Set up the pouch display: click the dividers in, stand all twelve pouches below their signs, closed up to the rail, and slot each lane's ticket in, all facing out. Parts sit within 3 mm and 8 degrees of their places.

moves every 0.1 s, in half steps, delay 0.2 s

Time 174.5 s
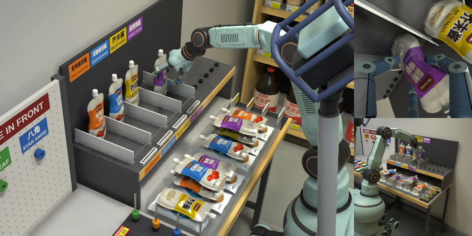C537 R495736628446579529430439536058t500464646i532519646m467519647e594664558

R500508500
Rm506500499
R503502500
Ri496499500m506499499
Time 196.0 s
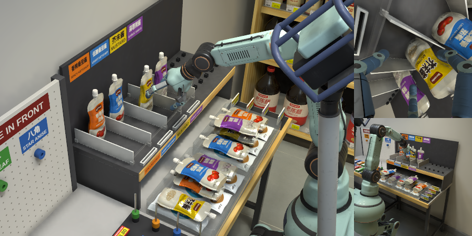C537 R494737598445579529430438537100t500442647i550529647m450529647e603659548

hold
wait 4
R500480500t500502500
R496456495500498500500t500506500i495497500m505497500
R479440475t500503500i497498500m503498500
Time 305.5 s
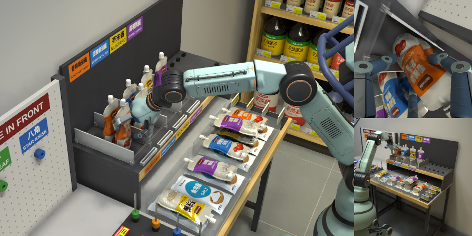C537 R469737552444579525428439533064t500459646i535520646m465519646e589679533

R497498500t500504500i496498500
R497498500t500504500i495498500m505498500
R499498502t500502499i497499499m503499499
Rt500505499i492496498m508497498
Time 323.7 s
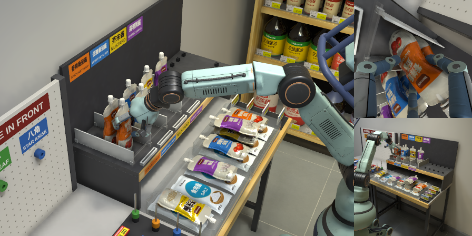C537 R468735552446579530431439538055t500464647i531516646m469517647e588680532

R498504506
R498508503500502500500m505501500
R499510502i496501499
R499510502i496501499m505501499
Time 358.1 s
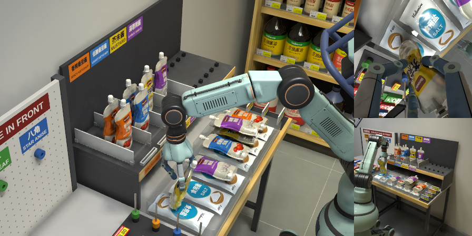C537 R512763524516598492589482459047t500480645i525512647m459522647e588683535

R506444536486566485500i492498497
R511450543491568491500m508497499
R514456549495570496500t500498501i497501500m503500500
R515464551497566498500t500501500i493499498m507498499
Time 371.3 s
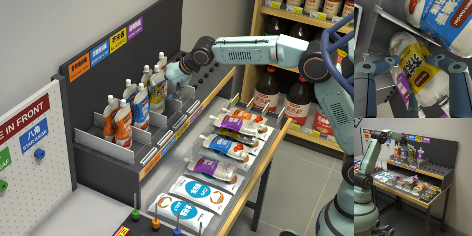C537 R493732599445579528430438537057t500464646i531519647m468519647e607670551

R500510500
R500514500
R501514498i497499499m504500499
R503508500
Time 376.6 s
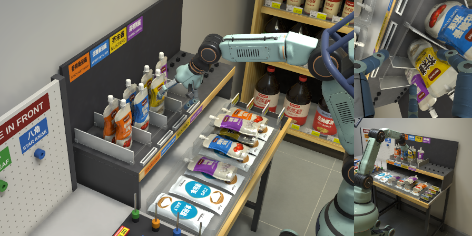C537 R505733593456587523423450540100t500442647i550529646m450529646e613667549

R535544469486502468500
R549558456482502457500
R560572447477502449500
R564578445477502444500
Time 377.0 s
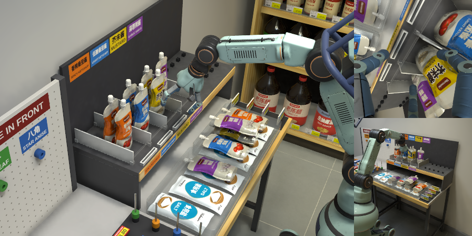C537 R510739589468593518418463543100t500442647i550529646m450529646e610668549

R567584442473502441500
R568584440473502441500
R564580445475502442500
R562576448477502446500
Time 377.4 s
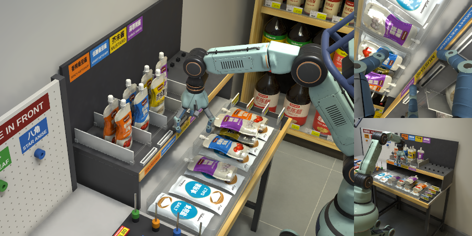C537 R525755577507600502412505547101t500442647i550529646m450529646e601675551

R550564457480502456500
R542550466484502464500
R528536475489500475500
R516522484493500485500
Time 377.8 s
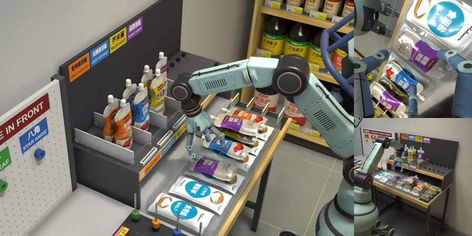C537 R539770566544589487422545544101t500442647i550529646m450529646e589685553

R507510493
R504504498500500497500
hold
hold
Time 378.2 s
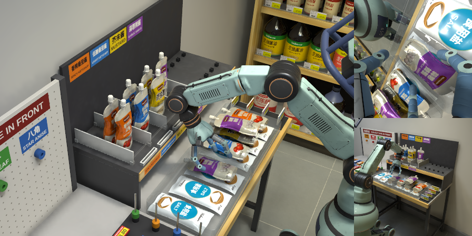C537 R543776563555582482429557542101t500442647i550529646m450529646e585690554

hold
R502516501497500508500
R503532502495498514500
R503538502494498515500
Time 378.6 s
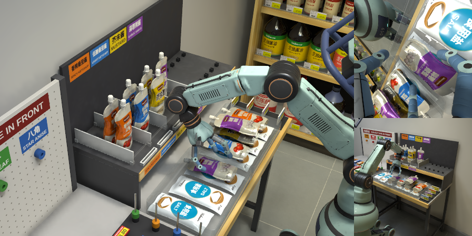C537 R543776563555582482429557541101t500442647i550529646m450529646e585690554

R498536499494498515500
R494522488495498511500
R489508477
R485500472m501500500
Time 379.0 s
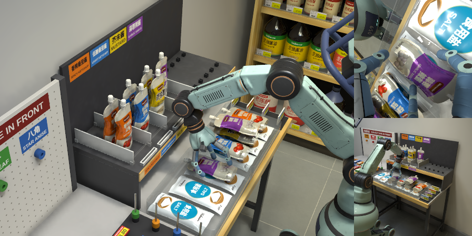C537 R543784562546586479423551538101t500442647i550529646m449529646e587689555

R485500472
R487496473m504500501
R491490479500500500500m506499501
R496476495
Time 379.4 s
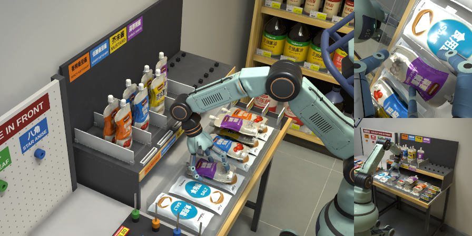C537 R540784557545586478422550537103t500442647i550529646m446530646e586689553

R501464516503500500500t500498500i502501500m505499501
R502468531505500496500
R500482534508500496500m499500500
R499494522m498500499
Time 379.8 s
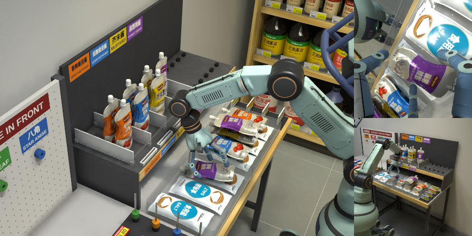C537 R540778557546587480422550538101t500441647i551529646m451529647e587688552

Rm497500499
hold
hold
hold
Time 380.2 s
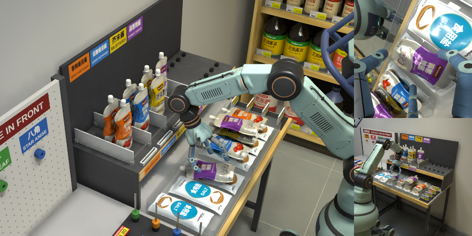C537 R540777561547587482423550540103t500440647i552530646m449529646e587688553

hold
hold
R499502502500492497500
R500504503498484496500
R502504501497476493500
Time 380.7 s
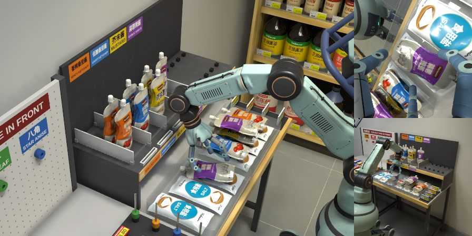C537 R540777561547587482423550540104t500440647i552530646m448530646e587688553

R503506502497474493500
R503518502499480494500
R502528501500488497500
R500534500
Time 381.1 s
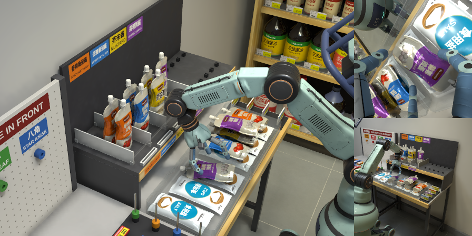C537 R540778562553584489420554526104t500440647i552530646m448530646e584691552

R500534500
R500530500
R500526500
R500516500
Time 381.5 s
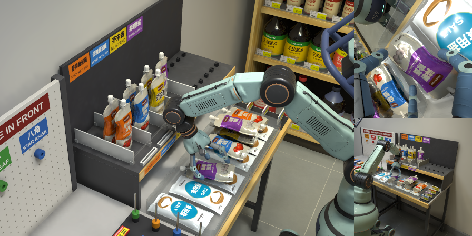C537 R540784562555583491419555522104t500440647i552530646m448530646e582694551

hold
hold
Rt500502500i499499500m502499500
Rt500506500i494497500m507497500
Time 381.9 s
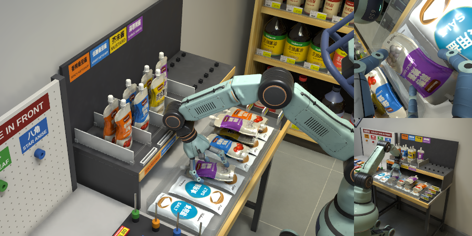C537 R540788562554583491419555522104t500440647i552530646m448530646e581695552

Rt500501500i499500500m502500500
Rt500504500i495497500m505497500
Rt500502500i498499500m501499500
R499502502t500501500i495497500m505497500
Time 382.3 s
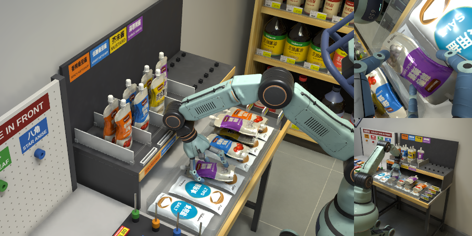C537 R540788562554584491419555522097t500444647i549528646m452528646e581695552

R497502500t500502500m503498500
R497502500t500503500i498499500
R497502500i497498500m504498500
R497502500t500504500
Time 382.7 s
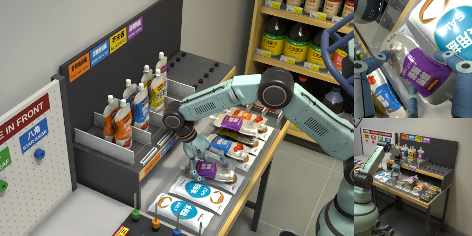C537 R540788562554583491419555522090t500445647i545526646m454526646e581696552

R497502500t500505500i496497500m505498500
R497502500t500505500i496498500m504498500
R497502500t500505500i495498500m505498500
R497502500t500505500i495498500m505498500
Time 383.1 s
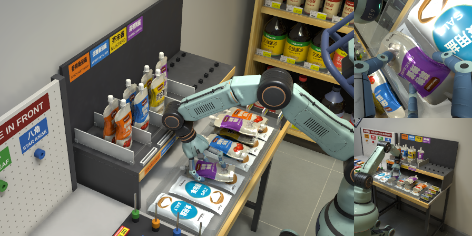C537 R540789562554584491419555522084t500449647i543525646m457525646e580696552

R497502500t500505500
R497502500t500505500i495498500m505498500
R497502500t500505500
R496502502t500505500i500501500m500501500
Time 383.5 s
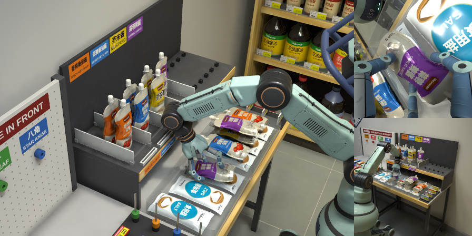C537 R539789563554583491419555522075t500456647i540522647m460522646e580697552

Rt500505500
R497502500t500505500
R497502500t500506500
R497498500t500506500
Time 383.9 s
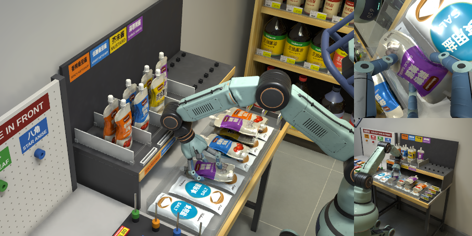C537 R538789563555583491419555522072t500459647i540522647m460522647e579698552

R497492500t500506499
R500486500t500507499
R502480501
R503472500t500505500
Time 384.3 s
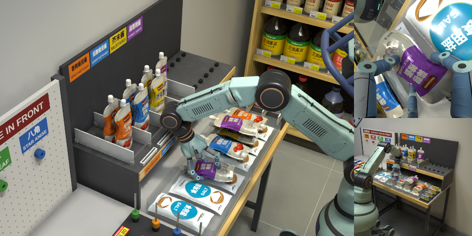C537 R538789563555583491419555522070t500464647i540523647m459523647e579698552

R507468497t500505500
R510466497t500505500
R511468498t500502499i495497499m505497499
R506480499t500501500i496498500m504497500
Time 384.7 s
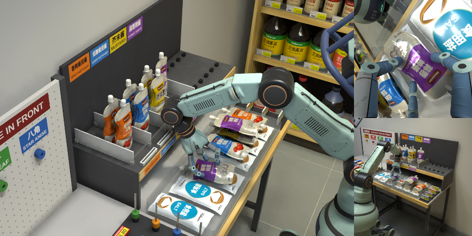C537 R539783563554584491419555522065t500471647i540523647m460523647e581694552

R503492500i490494500m510494500
Ri490494500m510494500
Ri490494500m510494500
Ri496498500m504498500
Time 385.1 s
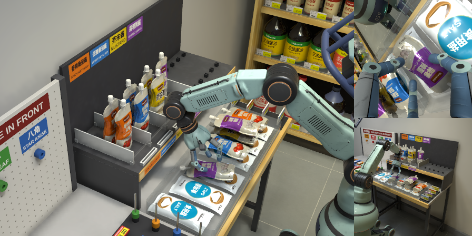C537 R540779562554584491419555522056t500473646i535520647m465520646e583691551

Rt500505499i497498499m503498499
Rt500501500i496498500m503498500
hold
Rt500498501m503498501
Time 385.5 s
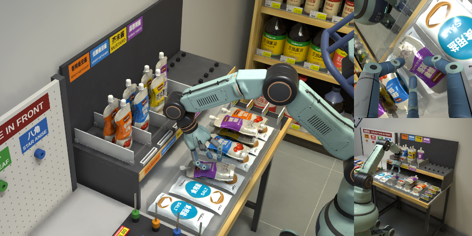C537 R540779562554584491419555522042t500475646i527515646m473515646e584691551

Rt500501500i498499500m502499500
Rt500499500m502499500
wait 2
Rt500495500i504502500m496503500
R501498498t500494500i506503500m494503500
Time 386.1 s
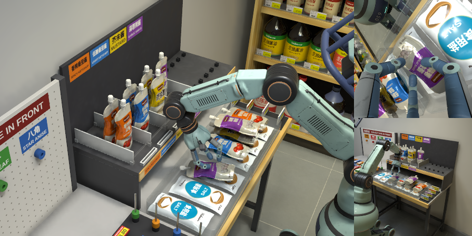C537 R540779562554584491419555522036t500474646i522513646m477513646e583691551

R503498500t500493500i507504500m494504500
R503498500t500495500m495503500
R503498500t500495500i505503500m495503500
R503498500t500494500i505503500m495503500
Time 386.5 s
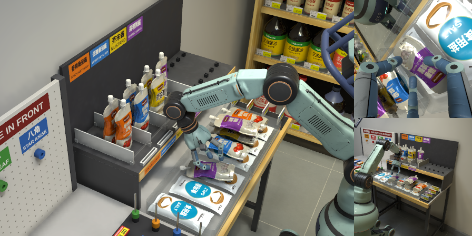C537 R541778562554583491419555522049t500467647i528516646m472516646e584691551

R503498500t500495500i505503500m495503500
R503498500t500495500i505503500m495503500
R503498500t500495500i504502500m496502500
R501498498t500494500i505503500m495503500
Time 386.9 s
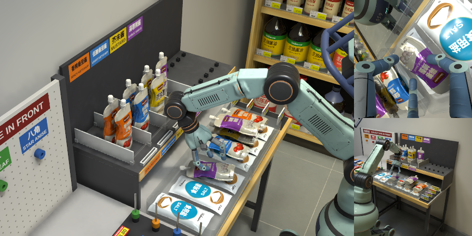C537 R541778562554584491419555522062t500461647i534519646m466520646e584691551

R501498498t500495500m496502500
R503498500t500495500i505503500m495503500
R503498500t500496500i504502500m496502500
R503498500t500495500i505503500m495503500
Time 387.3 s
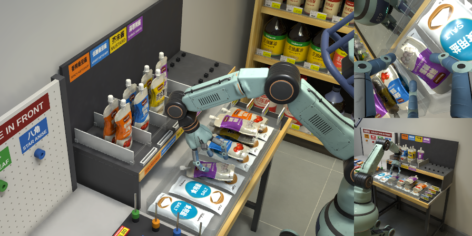C537 R542777562554584491419555522074t500455647i539522646m462522646e585690551

R504498498t500495500i505503500m495503500
Rt500495500i505503500m495503500
R503498500t500495500i504503500m496502500
R503498500t500495500i505503500m495503500
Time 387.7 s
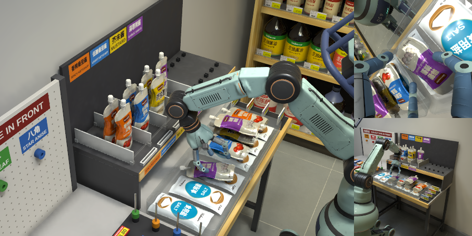C537 R543777562554584491419555522086t500449647i544525647m456525646e585689551

R503498500t500495500
R500498500m497502500
R490496503i502501500
R481496506
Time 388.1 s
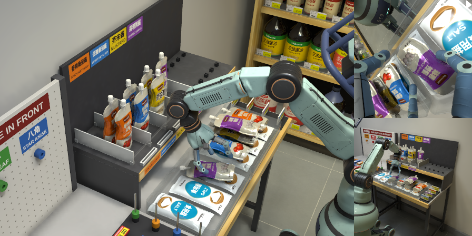C537 R543777562554584491419555522097t500443647i549528647m451528647e586689551

R485498504
R494500501
hold
hold
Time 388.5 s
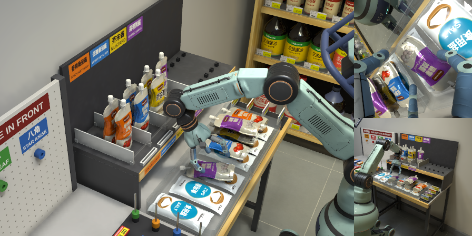C537 R540776562554583491419555522100t500442647i550529647m450529647e584691551

R500514500500498503500t500498500i502501500m498501500
R498526499502496504500
R498532499
R500534500
R500532500
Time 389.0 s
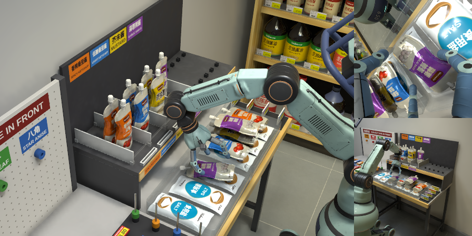C537 R540779562553584493418553521102t500441647i551530647m449529647e584691551

R500528500
R500524500
R500520500
R500512500
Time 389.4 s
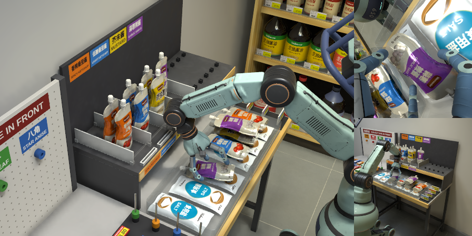C537 R540786562553584493418553521103t500440647i552530647m449530647e582694551

hold
hold
Rt500502500m501500500
Rt500506500i495497500m505497500
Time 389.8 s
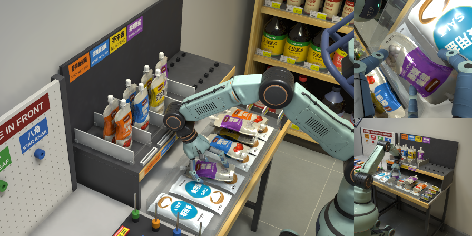C537 R540788562553584493418553521103t500440647i552530647m449530647e581695551

R500502500i496498500m504498500
R497502500t500501500i499500500m500499500
R497502500t500502500i496498500m504497500
R497502500t500501500m504498500
R497502500t500503500i496497500
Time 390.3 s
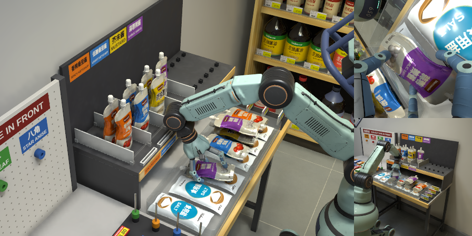C537 R540789562553584493418553521095t500445647i549528647m452528647e581695551

Rt500503500i496497500m504498500
R497502500t500503500i496497500m505498500
Rt500503500i496498500
R497502500t500505500i496498500m505498500
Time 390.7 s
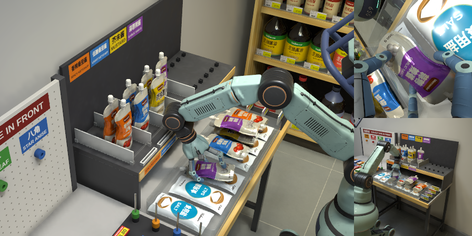C537 R539789562553584493418553521088t500447647i545526647m455526647e581696551

R497502500t500505500i496498500
R497502500t500510500i496498500m505498500
R497502500t500505500i496498500m501500500
R497502500t500505500i495498500m500501500
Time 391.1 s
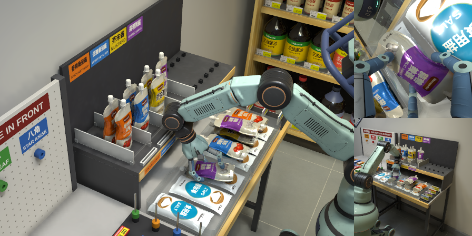C537 R539789563553585493418553521080t500452647i540523647m457524647e580696551

R497504500t500505500i495498500
R497504500i495498500
R496502502t500506500i495497500
R496502502t500511500i491495500
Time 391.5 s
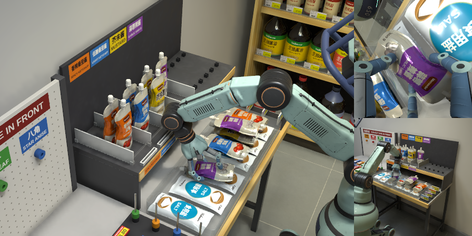C537 R538790563553584493418553521075t500456647i537521647m456523647e580697552

R497498500t500504499i496498499m505499500
R497492500t500506498i493496498m509497499
R497486500t500506498i493496498m511496499
R500480500m509497499
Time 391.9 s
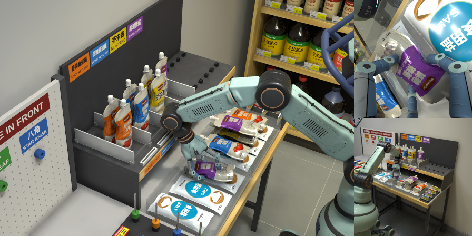C537 R538790563553584493418554521068t500461647i533519647m456523647e579697552

R504472498
R507466497t500503500i494497499m507497499
R510462497t500503500i493497499m507497499
R511466498
